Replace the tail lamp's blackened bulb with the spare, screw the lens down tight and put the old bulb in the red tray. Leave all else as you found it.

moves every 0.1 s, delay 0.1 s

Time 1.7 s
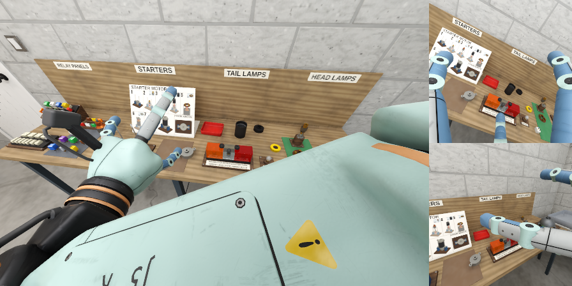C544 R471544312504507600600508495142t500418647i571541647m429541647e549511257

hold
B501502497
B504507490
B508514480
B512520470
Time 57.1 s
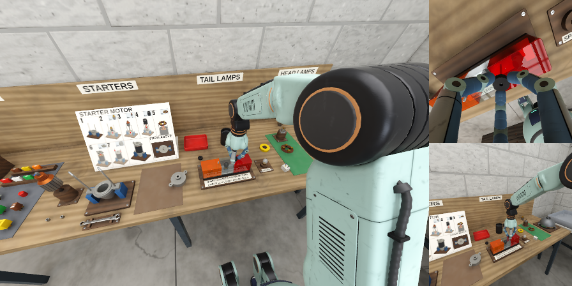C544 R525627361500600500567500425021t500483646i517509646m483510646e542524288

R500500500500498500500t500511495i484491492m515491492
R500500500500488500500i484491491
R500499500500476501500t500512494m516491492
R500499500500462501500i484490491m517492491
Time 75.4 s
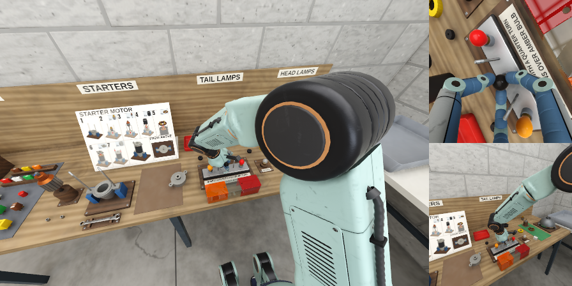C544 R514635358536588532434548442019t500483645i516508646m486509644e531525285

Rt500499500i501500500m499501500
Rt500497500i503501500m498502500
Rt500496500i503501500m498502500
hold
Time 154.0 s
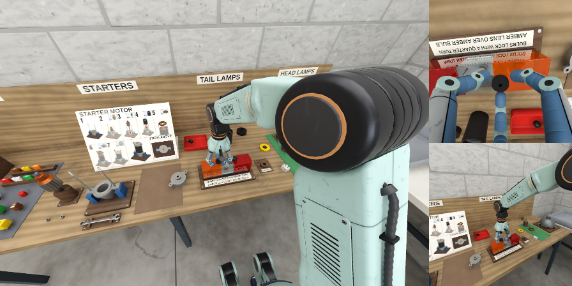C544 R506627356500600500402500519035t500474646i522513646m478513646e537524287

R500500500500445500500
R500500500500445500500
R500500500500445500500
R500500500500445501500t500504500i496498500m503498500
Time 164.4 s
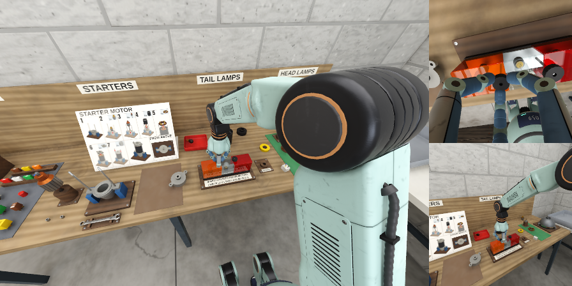C544 R506627356500600500585500448022t500481646i517510646m483509646e537524287

R500500500500463500500
R501500500500450500500t500498500i501501500
R500500500500446500500t500498500i501501500m498501500
R500500500500445501500i502501500m498502500
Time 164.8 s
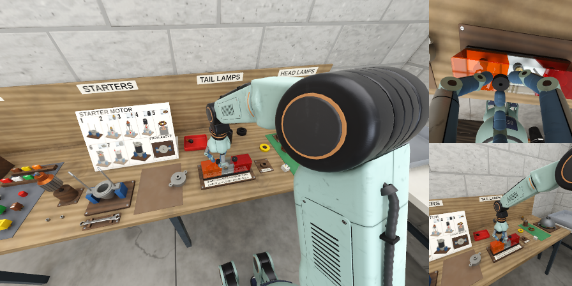C544 R506627357500600500600500504029t500478646i519511646m480510646e537524287

R500500500500444501500t500498501i502501501
R500500500500445500500t500498501i502501501m499502501
R500500500500446500500
R500500500500445500500
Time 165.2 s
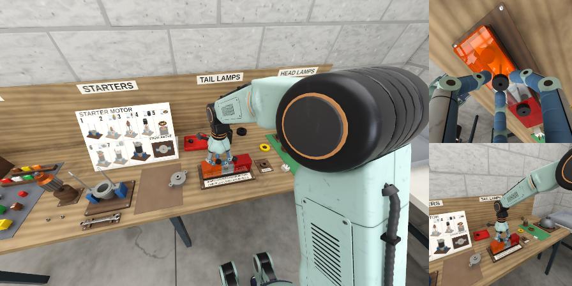C544 R506627357500600500564500577034t500476646i521512646m478512646e537524287

R500500500499445501500
R500500500499445501500
R500501500500445500500
R500500500500445500500
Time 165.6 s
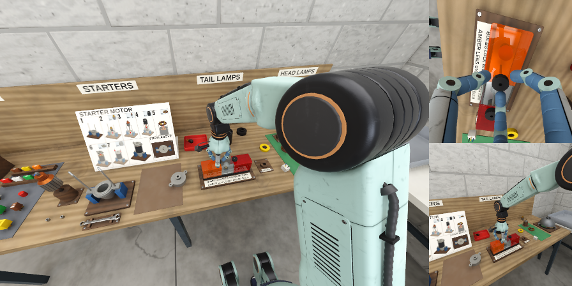C544 R506627357500600500487500599034t500475647i522513646m478513647e537524287

R500500500500444500500
R500500500500444501500
R500500500500444501500
R500500500500446500500
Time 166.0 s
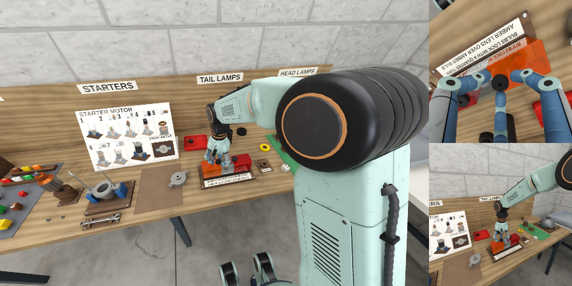C544 R506627357500600500418500557034t500475647i522513646m478513647e537524287

R500500500500445500500
R500500500500445500500
R500500500500445500500
R500500500500444500500
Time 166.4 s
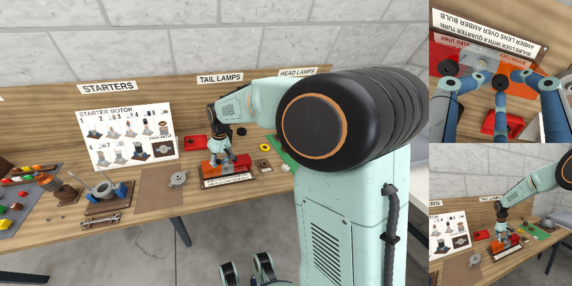C544 R506627357500600500402500478034t500475647i522513646m478513647e537524287

R500500500500444500500
R500500500500445501500t500505500i496498500m505497500
R500500500500446501500
R500500500500446500500t500505500i496497500m505497500
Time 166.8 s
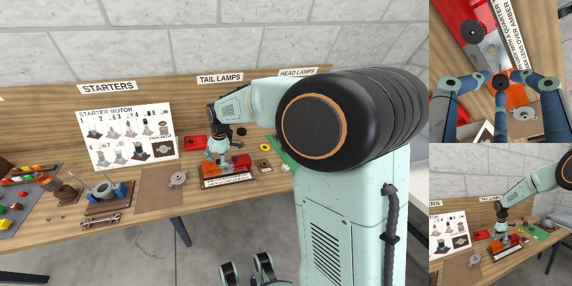C544 R506627357500600500442500419033t500476647i521512647m479512647e537524287

R500500500500456500500t500501500i499499500m502499499
R500500500500468500500t500505498i494496497m507496497
R500500500500483500500t500511495i486492493m514492492
Rt500515493i482490490m519489489
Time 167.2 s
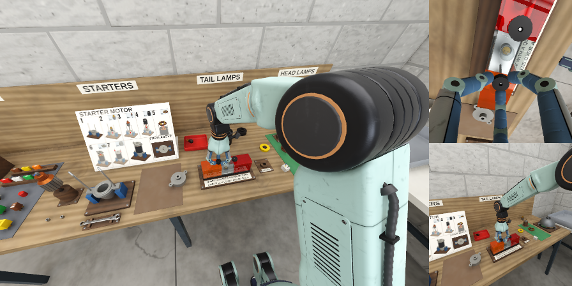C544 R506627357500600500506500400022t500481646i517510646m484509646e537524287

R500499499500499500500t500511495i487492493m515492492
Rm514493493
hold
R500499500500502500500t500514494i484491491m518492491
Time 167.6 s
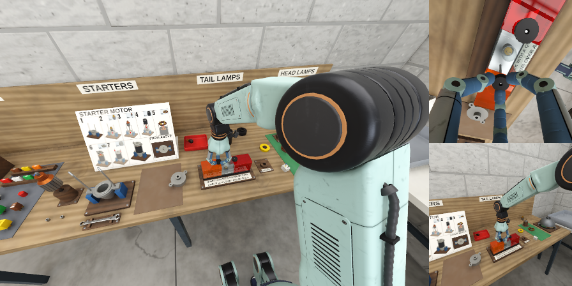C544 R506627356500600500509500400019t500482646i516509645m485508646e537524287

R500499500500512500500t500517492i480489488m521490487
R500499500500524500500t500518491i479488487m522489486
R501499499500537500500t500515492i481490489m519490488
R500499499500548500500t500512494i484492491m516491491
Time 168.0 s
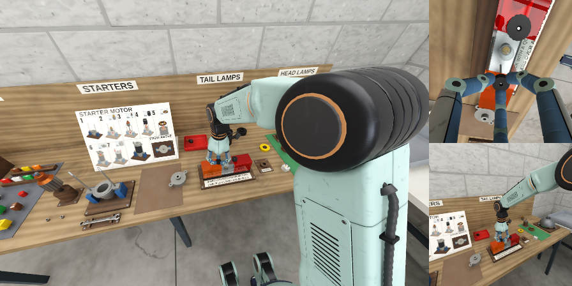C544 R506627357500600500484500401019t500483646i516508645m486509646e537524287

R500499499500555499500t500513494i482492491m517490490
R500499499500554499500t500516492i480491489m519488488
R500499499500554500500t500518491i477490487m521487486
R500499499500555500500t500519490i476490486m522486485
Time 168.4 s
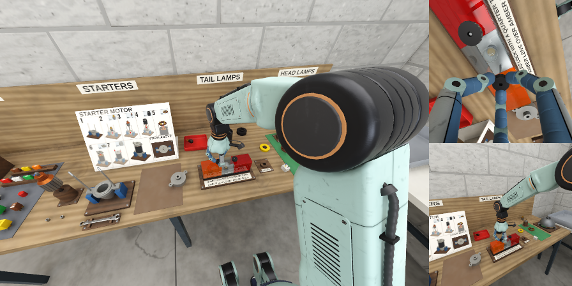C544 R506627357500600500418500443019t500482646i516507645m486509646e537524287

R500499499500556500500t500518490i477490486
R500499500500554500500
R500499500500554500500
R499499500500555500500
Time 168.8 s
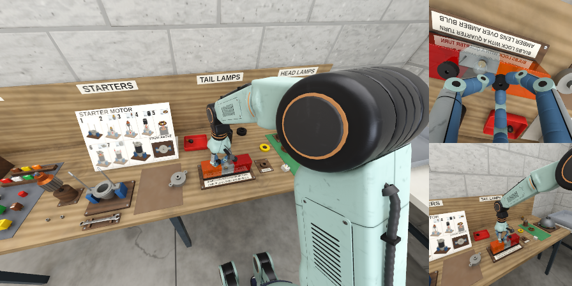C544 R506627357500600500401500512019t500482646i516508645m485509646e537524287

R499499500500555499500
R499499500500555499500
R500499500500554500500
R500499500500556500500
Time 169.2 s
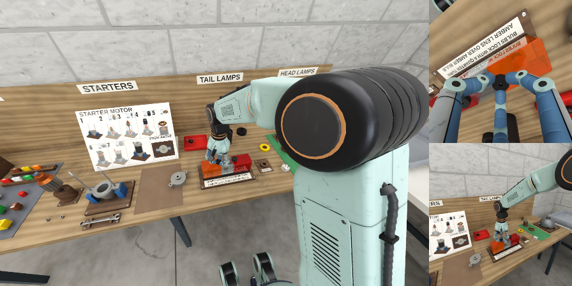C544 R506627356500600500450500587019t500482646i516508645m485509646e537524287

R500499500500555500500
R499499500500555500500i476491486
R500499500500555500500
R500499500500554499500
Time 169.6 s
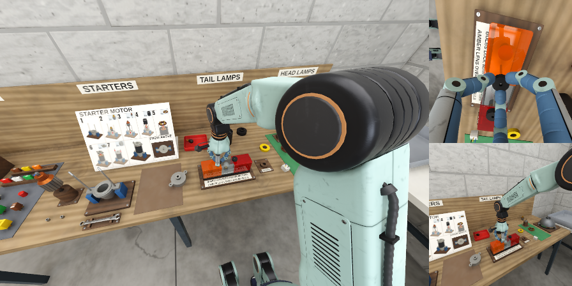C544 R506627356500600500530500595019t500483646i515508645m485509646e537524287

R500499500500555499500
R500499500501555500500
R500499500501554500500
R500499500500553499500i478488486m524488485
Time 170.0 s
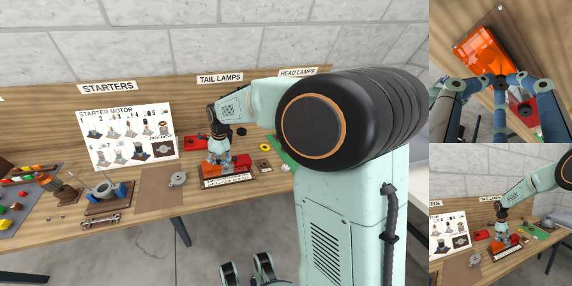C544 R506627356500600500590500543018t500483645i514510645m484507646e537524287

R500499500500550499500
R500499500500542500500
R500499500500536500500i479487486m525490485
R500499500500531500500
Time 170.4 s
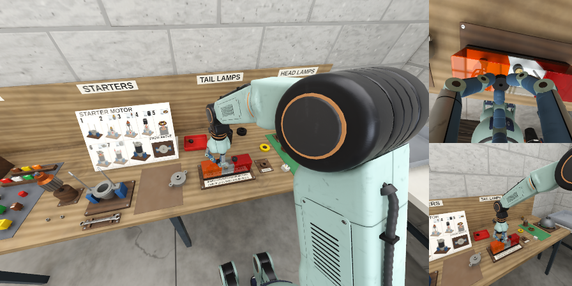C544 R506627357500600500597500475018t500483645i514510645m484507646e537524287

R500499500500527500500
R501499500500525500500
R501499500500519500500
R500499500500514500500
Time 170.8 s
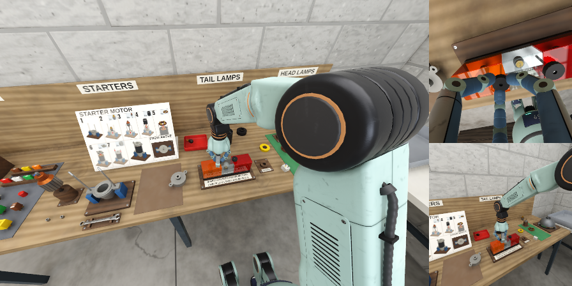C544 R506627357500600500579500439018t500483645i515510645m485507646e537524287

R500499500500508500500
hold
Ri479486486m525490485
hold
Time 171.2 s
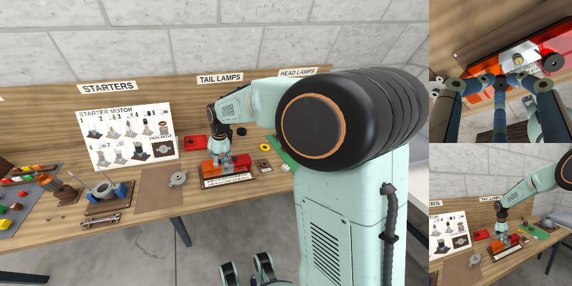C544 R506627357500600500573500432018t500483645i515509645m485508646e537524287

hold
hold
R501498500
hold
Rm526491484
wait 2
Rt500509496i489493494m514495493
Rt500499500i499500500m500499500
Rt500498500i502501500m498501500
Rt500496500i503502500m497502500
Rt500497499i504502499m497502499
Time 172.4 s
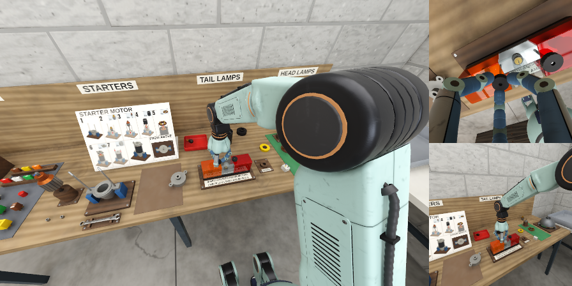C544 R506627357500600500573500432024t500480646i517510646m482509646e537524287

Ri503501500
Rt500498500i502501500m498502500
Rt500498501i502501501m498502501
R500500500500494500500t500498501i502501501m498502501
R500500500500484500500t500498501i502501501
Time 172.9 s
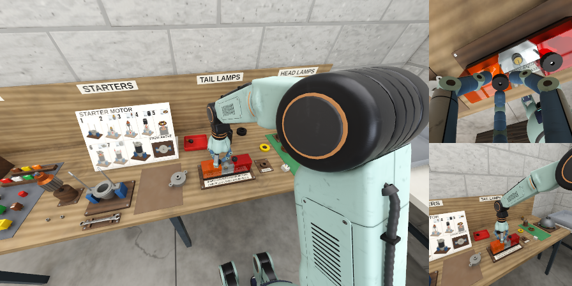C544 R506627357500600500574500433031t500476646i520512646m479511646e537524287

R500500500500470500500m499501500
R500500500500457500500
R500500500500450500500
R500500500500447500500m500501500
